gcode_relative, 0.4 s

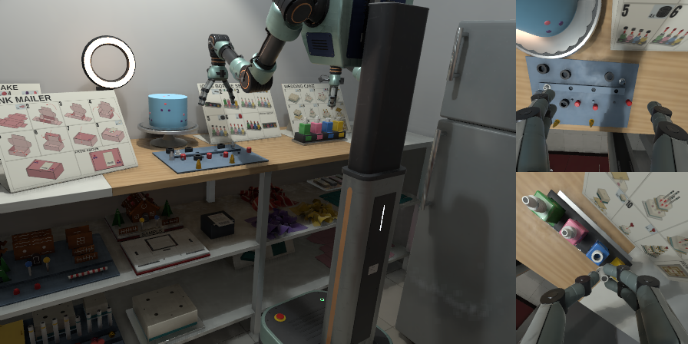R 552 -440 191, 0 0 -100, 70 -72 0, 5, tips 0 -12 145, 12 10 146, -12 11 146. L 590 197 220, 0 0 -100, 0 -100 0, 126, tips 0 75 145, 12 -74 147, -12 -74 147. Base. Camera -855 971 466, 78 -54 -32, -55 -83 6

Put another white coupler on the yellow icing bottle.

T1 G91 G1 X-4.7 Y-37.9 Z-11.6 A-2.5 B-3.1 C-1.4 S0.0
T2 G91 G1 X0.0 Y-0.3 Z0.1
